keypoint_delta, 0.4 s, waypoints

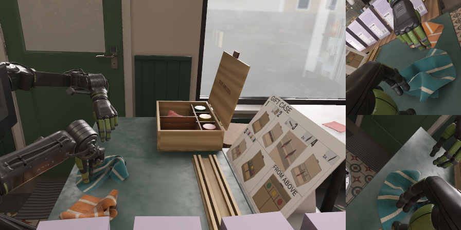R -247 494 669, -1 100 1, -16 -2 99, 21, tips 15 29 124, 24 65 125, 6 65 125, -10 40 67, -22 39 60. L -245 457 868, 7 98 -17, -49 18 85, 30, tips 15 -25 125, 24 -69 125, 6 -70 125, -10 -40 66, -21 -39 60. Base. Camera 1347, 1 38 92, 100 -4 0

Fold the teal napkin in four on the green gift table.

R501506501499500501499500501t500500500i500500500m500500500r500500500l500500500 L499501486498499505503505518t500500500i500500500m500500500r500500500l501500499 B500500500
